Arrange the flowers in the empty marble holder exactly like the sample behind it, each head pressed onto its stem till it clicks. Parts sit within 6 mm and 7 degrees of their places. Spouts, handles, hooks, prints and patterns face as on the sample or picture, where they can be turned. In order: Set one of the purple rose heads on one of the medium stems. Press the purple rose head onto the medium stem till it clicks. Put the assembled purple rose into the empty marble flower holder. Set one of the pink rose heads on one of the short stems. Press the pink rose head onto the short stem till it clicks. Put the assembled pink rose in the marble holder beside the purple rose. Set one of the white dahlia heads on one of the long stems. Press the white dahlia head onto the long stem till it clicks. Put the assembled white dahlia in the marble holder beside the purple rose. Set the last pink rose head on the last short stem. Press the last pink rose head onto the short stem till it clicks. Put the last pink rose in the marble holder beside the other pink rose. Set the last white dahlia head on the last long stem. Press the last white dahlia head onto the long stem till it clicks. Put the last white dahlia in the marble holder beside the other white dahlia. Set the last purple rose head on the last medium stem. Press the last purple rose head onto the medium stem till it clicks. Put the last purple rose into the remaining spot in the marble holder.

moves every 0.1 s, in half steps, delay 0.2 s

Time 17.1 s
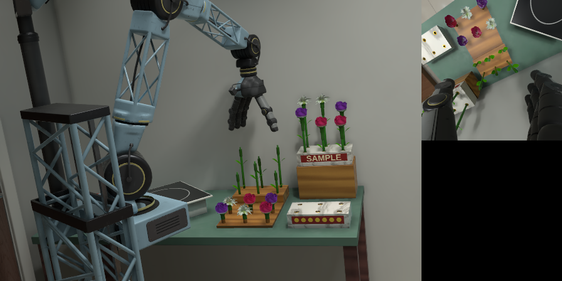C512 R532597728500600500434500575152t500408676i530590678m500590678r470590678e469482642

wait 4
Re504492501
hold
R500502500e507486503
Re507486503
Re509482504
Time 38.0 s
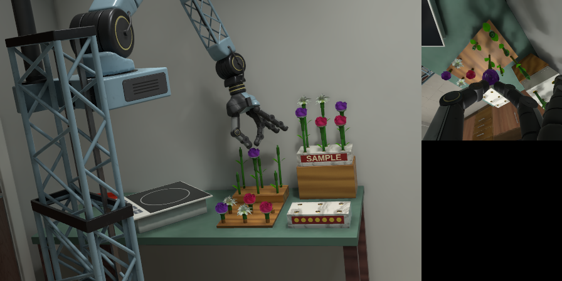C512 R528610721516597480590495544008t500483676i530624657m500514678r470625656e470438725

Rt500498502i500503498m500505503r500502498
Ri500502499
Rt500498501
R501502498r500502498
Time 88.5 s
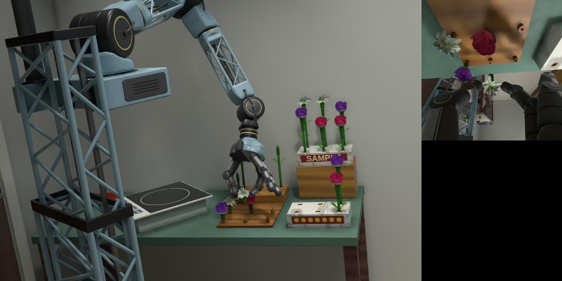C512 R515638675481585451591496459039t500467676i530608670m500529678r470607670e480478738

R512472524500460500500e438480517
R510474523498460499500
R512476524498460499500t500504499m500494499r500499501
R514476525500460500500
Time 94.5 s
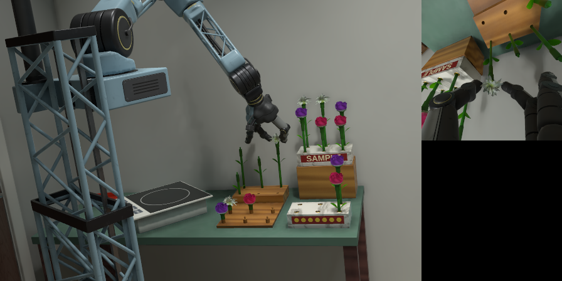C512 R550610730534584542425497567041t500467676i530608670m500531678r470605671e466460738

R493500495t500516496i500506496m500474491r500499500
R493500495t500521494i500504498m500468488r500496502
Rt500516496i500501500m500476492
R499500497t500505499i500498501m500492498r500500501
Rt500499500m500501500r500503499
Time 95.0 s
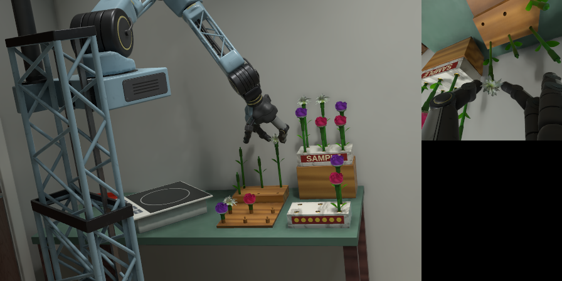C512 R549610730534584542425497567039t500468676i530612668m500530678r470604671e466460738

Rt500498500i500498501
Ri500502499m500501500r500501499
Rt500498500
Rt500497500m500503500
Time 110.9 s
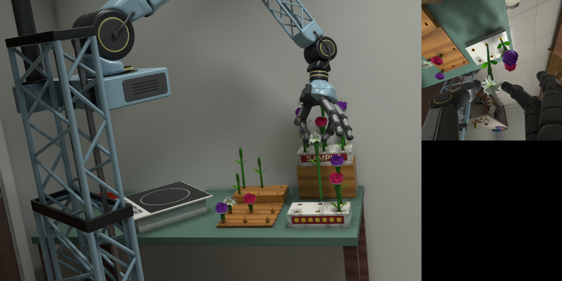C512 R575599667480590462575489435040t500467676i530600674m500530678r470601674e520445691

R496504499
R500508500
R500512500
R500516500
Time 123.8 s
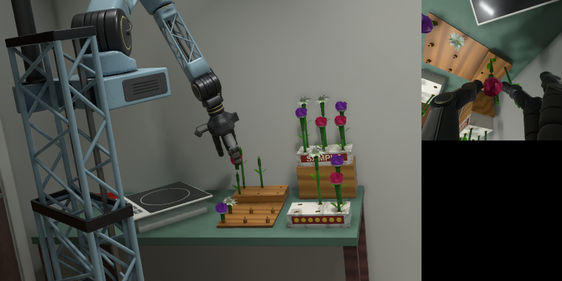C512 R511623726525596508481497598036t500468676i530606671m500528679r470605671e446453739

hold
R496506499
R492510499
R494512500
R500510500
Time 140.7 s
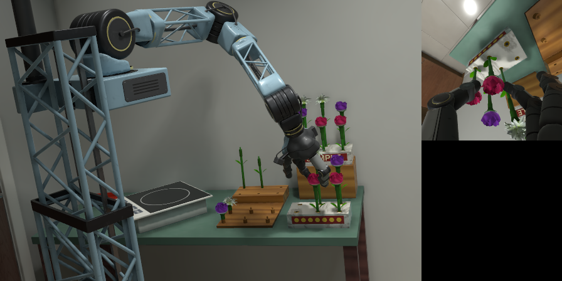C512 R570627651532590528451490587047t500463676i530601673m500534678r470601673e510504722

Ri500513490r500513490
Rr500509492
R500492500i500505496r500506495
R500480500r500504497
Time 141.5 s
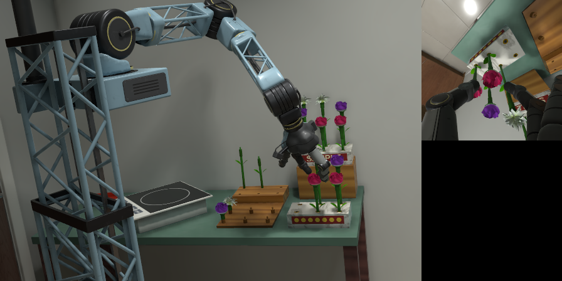C512 R570621651533590528453490588052t500462676i530625657m500537678r470625657e510500722

R451450522499538497500
R439476525499540497500
R434496526499538497500
R437508525497540497500e415476542
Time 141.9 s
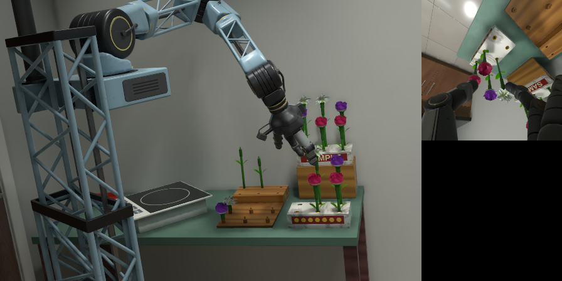C512 R562608654540590520474490596058t500458676i530624657m500540678r470625657e499485728

R439516524497540497500e412484543
R440520526497540497500e415486536
R443522525498538499500e424482529
R447522526498538499500
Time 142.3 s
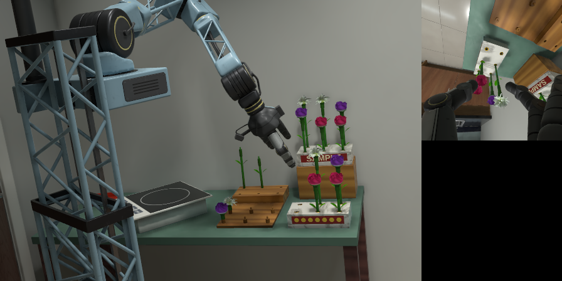C512 R549610659546589506503491600059t500458676i530624657m500540678r470625657e482479737

R449522527496538499500
R450520530496540499500
R452520531496540499500
R453520531496540499500
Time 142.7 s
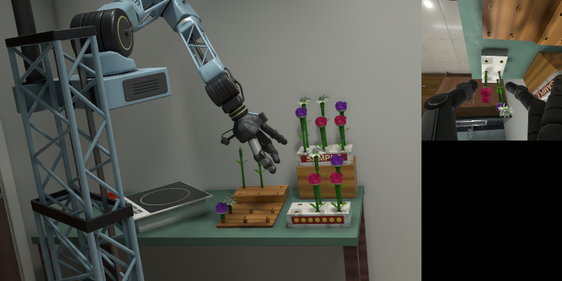C512 R538615664547588492531492595059t500458676i530624657m500540678r470625657e467475742

R455522534496538499500
R456520536498538499500
R458522537498538499500
R459520538498540499500
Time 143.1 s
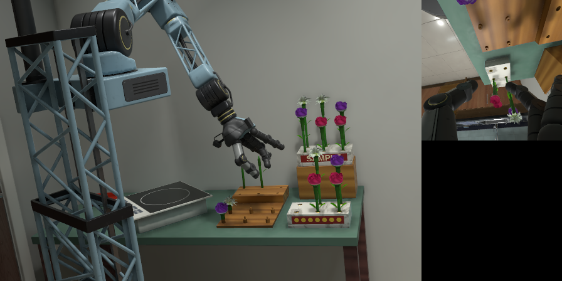C512 R528619670544587477557493582059t500458676i530624657m500540678r470625657e456469743

R459522540496540500500
R460522542496540500500
R461522545497538501500
R460522547497538501500
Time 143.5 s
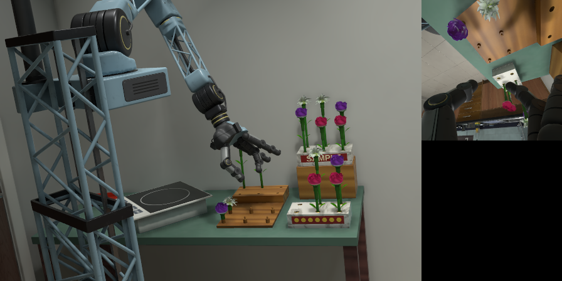C512 R519624678536586464578494562059t500458676i530624657m500540678r470625657e452465743

R460524547497540501500
R460526549497540501500
R460530549497538501500
R458536548497538501500
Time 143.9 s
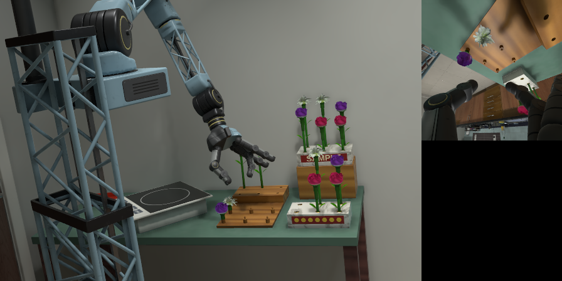C512 R510629687524585454592494538059t500458676i530624657m500540678r470625657e451465743

R462540541497536501500
R473542530499528502500
R487538516499518502500
R495528507
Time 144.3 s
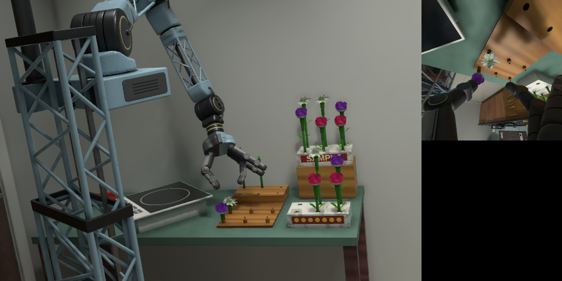C512 R502637697511584447599495512059t500458676i530624657m500540678r470625657e452470745

R499514502502502501500
R500506500
hold
hold
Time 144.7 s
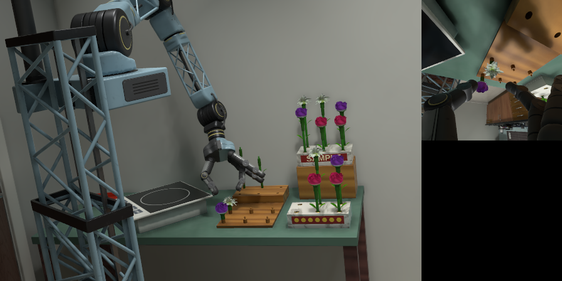C512 R500642698507584447600495506059t500458676i530624657m500540678r470625657e454476745

hold
R500510500
R502520501
R502532501
R499538502
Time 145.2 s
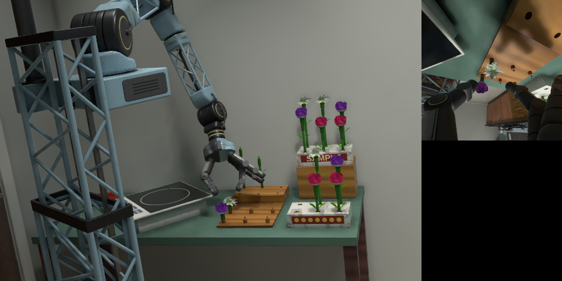C512 R500642698507585447600495507059t500458676i530624657m500540678r470625657e455476745

R500536500
R500528500t500501500m500498500
R501518498t500505500m500495500
R500510500
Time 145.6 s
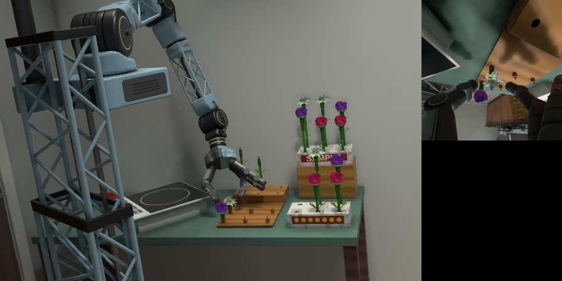C512 R501649699507584447600496507059t500458676i530624657m500540678r470625657e456483746

Rm500495500
Rt500505500m500495500
R500500500t500505500m500495500
Rt500500501m500499500
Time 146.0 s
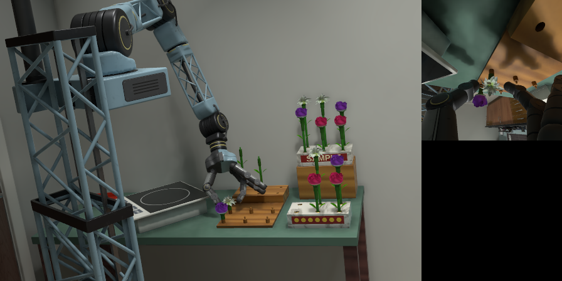C512 R501652699507585447600496507051t500462676i530624657m500536678r470625657e456486747

Rt500502500i500499501m500495499r500499501
Rt500503499i500496504m500494498r500495504
Rt500505499i500493506m500493499r500493506
Ri500493506m500494499r500492506
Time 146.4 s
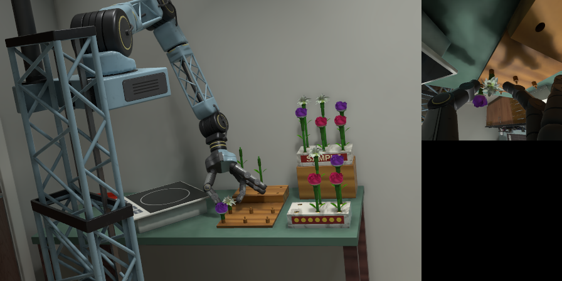C512 R501652699507585447600495507047t500463676i530624657m500534678r470625657e456486747

Ri500494505r500492506
Rt500505499i500495503r500492506
Ri500497502r500492505
hold
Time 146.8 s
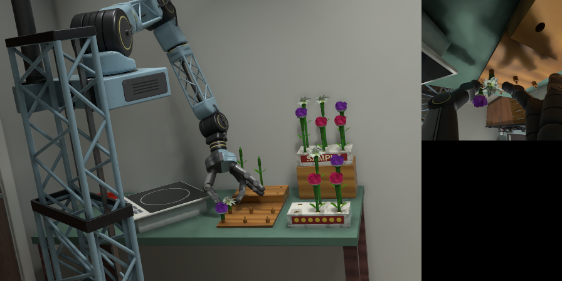C512 R501652699507585447600495507044t500464676i530617663m500532678r470616664e456486747

R500498500i500494504r500496503
R500486500i500494504r500497502
R500474500
R500464500500488500500i500496502m500494499r500498501
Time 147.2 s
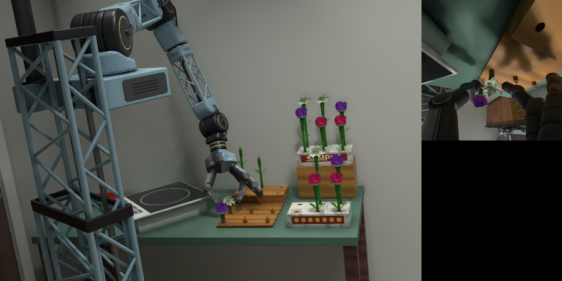C512 R501652699507585447600495507044t500465676i530614666m500532678r470608669e456486747

R498458499500476500500
R497458501500466500500
R499460504500462500500
R500464504498460499500
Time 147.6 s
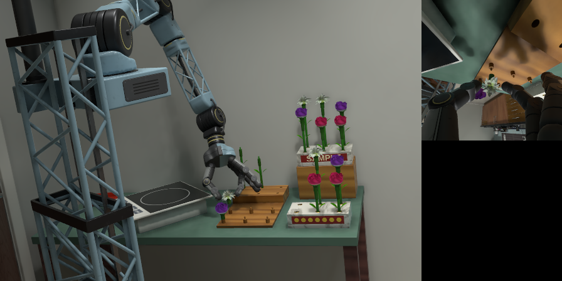C512 R501645699512585448599496515043t500465676i530607670m500531678r470606671e452479746

R500466506498460499500
R500468506498460499500t500505499i500499501r500499500
R502468507500462500500
R503470508500462500500
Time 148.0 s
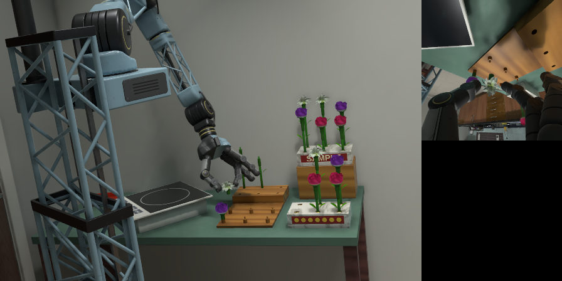C512 R501638700525585453591496542042t500465676i530606670m500531678r470606671e439473747

R503470508499460497500
R501472509499460497500
R501474509500460500500
R505476510500460500500
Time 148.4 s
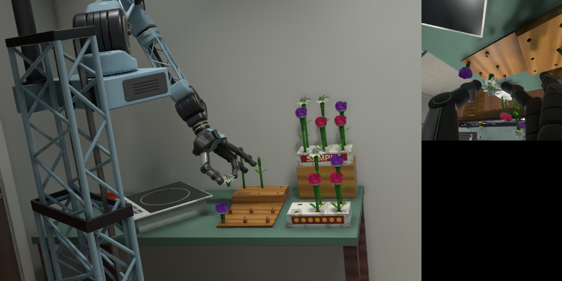C512 R502631702538585462575496566041t500466676i530605671m500531678r470605671e427470746

R506476511500460500500
R504476512498462499500
R506478513499462497500
R508480514501460498500
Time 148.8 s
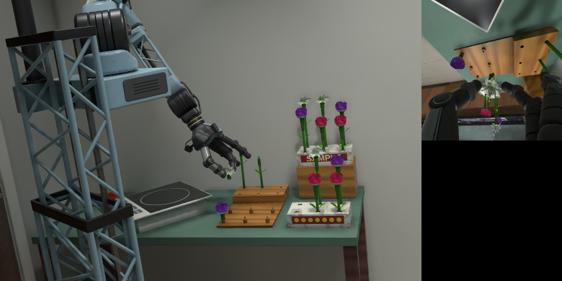C512 R503626705547585474553496585041t500466676i530605671m500531678r470605671e415469745

R506480513500460500500
R506480513500460500500e445524493
R507482516500460500500
R507482516501462498500
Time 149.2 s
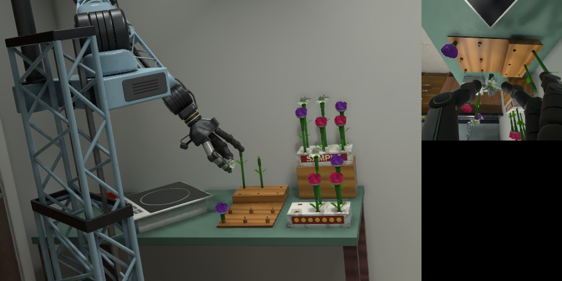C512 R504621708553584488527497596041t500466676i530605671m500531678r470605671e404471744

R509482514501462498500
R511484515500460500500
R509484516500460500500
R511486517500460500500
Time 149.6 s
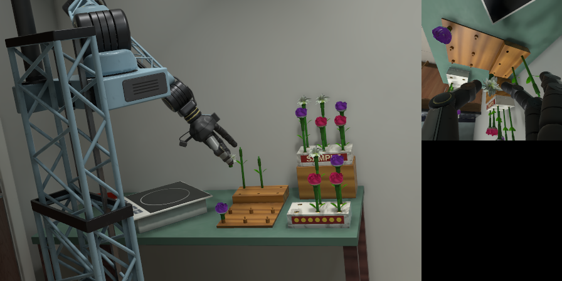C512 R505617712554584503499497600041t500467676i530605671m500531678r470605671e394477743

R510486519500460500500
R510486519502462501500e494544504
R510486519502462501500
R512488520500460500500
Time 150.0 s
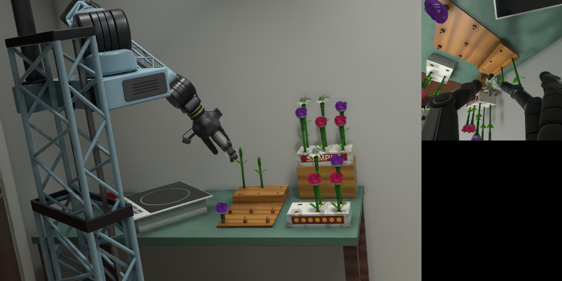C512 R507614716551584518470498595040t500467676i530605671m500530678r470605671e391483743

R512488520500460500500
R512488520502460501500
R512486520502460501500e523538511
R513486522502462501500e529542509
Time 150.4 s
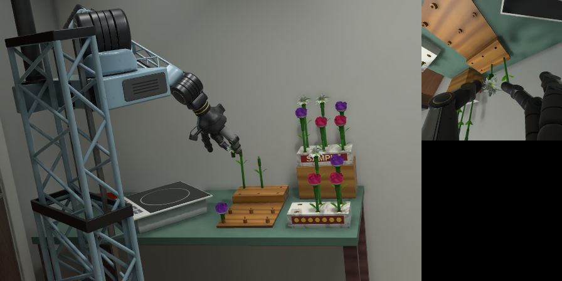C512 R509611721543585531444498583040t500467676i530605671m500530678r470605671e393491744

R513488522502462501500e532538510
R514488525502460501500
R515488523500460500500
R514488525500460500500
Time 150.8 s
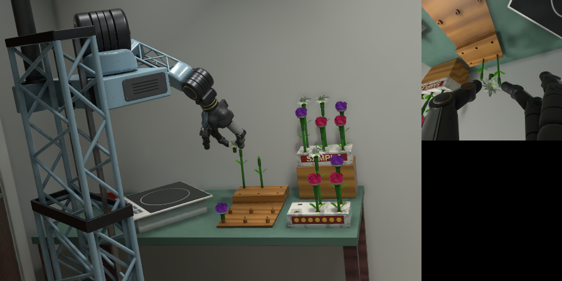C512 R511608726532584543423497564040t500467676i530605671m500530678r470605671e398499746

R514486525502460501500
R515486527502462501500e542524508
R515488527502462501500e538530506
R514490529500460500500
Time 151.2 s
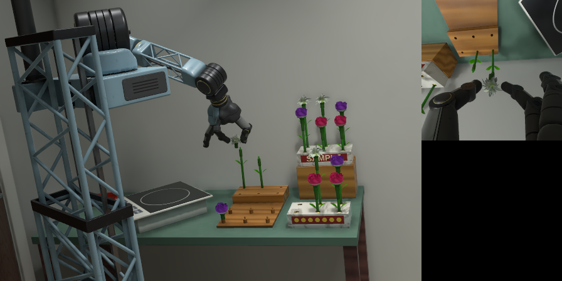C512 R513606731519585550408498539040t500467676i530605671m500530678r470605671e407504748

R516490532502460501500
R518498531502462501500
R515508527502466501500
R508512518500478500500
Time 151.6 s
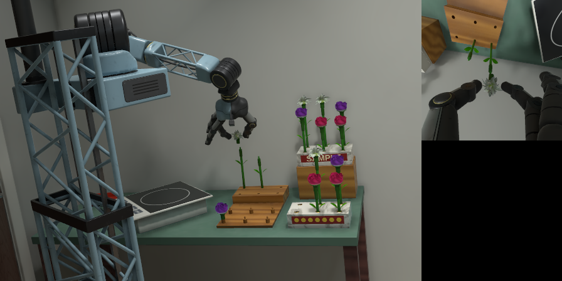C512 R516603737504585553401498511040t500467676i530605671m500530678r470605671e415509749

R502514505500490500500
Rm500494499
hold
R502500501
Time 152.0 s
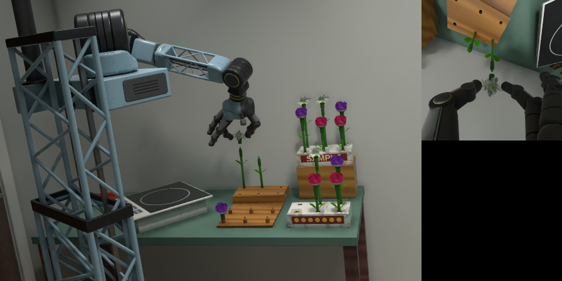C512 R518605741495585553400498494041t500467676i530605671m500531678r470605671e420513750

hold
R500500500
hold
hold
R500504496
